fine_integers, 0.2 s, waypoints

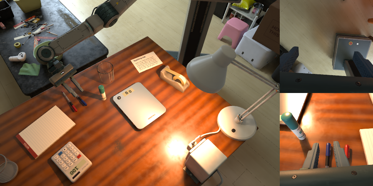R 677 -601 836, 40 64 -66, 84 -54 -2, 28. L 450 377 1079, 0 0 -100, 0 -100 0, 110. Camera 1207 -254 1641, -57 -7 -82, -12 99 0
67715,-60117,83553,-22294,-12038,-10022,2800,45037,37730,107923,-31413,1,28,11000

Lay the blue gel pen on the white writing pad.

62097,-67216,82753,-23421,-11185,-10287,2800,45063,37775,107899,-31413,2,12,11000
